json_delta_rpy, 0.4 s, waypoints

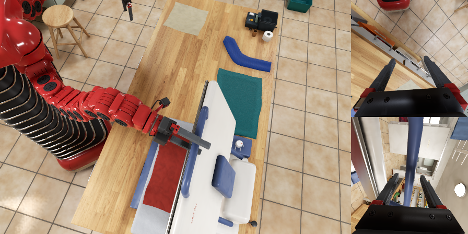R 476 -865 1456, 59 -77 -24, 17 -17 97, 60. L 655 168 1058, 0 0 -100, 0 100 0, 80. Camera 292 -1001 2096, 24 36 -90, 87 -49 3

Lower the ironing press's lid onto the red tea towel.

{"right": {"position": {"x": 0.0, "y": 0.6, "z": 0.6}, "rotation": {"roll": 0.1, "pitch": 0.0, "yaw": 0.0}, "grip": 0.60}, "left": {"position": {"x": -0.1, "y": 0.1, "z": 0.1}}}
